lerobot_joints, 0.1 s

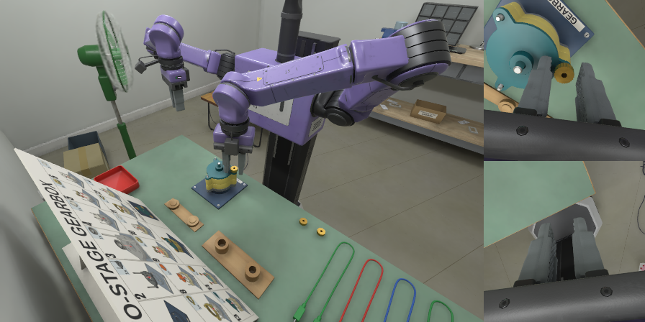R joints 114 58 95 122 -17 -131 -47, 376 -189 152, 0 0 -100, -28 -96 0, 22. L joints 145 30 49 113 -25 -83 114, 427 113 89, 0 0 -100, -54 84 0, 29. Torso joints 626. Camera 770 424 501, -59 -49 -64, -66 75 3
{"right_j1.pos": 113.9, "right_j2.pos": 58.1, "right_j3.pos": 95.3, "right_j4.pos": 122.4, "right_j5.pos": -16.9, "right_j6.pos": -131.5, "right_j7.pos": -47.5, "right_grip.pos": 23, "left_j1.pos": 144.6, "left_j2.pos": 30.0, "left_j3.pos": 48.8, "left_j4.pos": 112.8, "left_j5.pos": -24.5, "left_j6.pos": -83.2, "left_j7.pos": 114.4, "left_grip.pos": 31, "t1.pos": 626.4}

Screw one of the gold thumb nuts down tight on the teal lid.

{"right_j1.pos": 113.9, "right_j2.pos": 58.1, "right_j3.pos": 95.3, "right_j4.pos": 122.4, "right_j5.pos": -16.9, "right_j6.pos": -131.5, "right_j7.pos": -47.5, "right_grip.pos": 23, "left_j1.pos": 143.8, "left_j2.pos": 30.6, "left_j3.pos": 49.7, "left_j4.pos": 112.8, "left_j5.pos": -25.1, "left_j6.pos": -83.9, "left_j7.pos": 111.2, "left_grip.pos": 31, "t1.pos": 626.4}
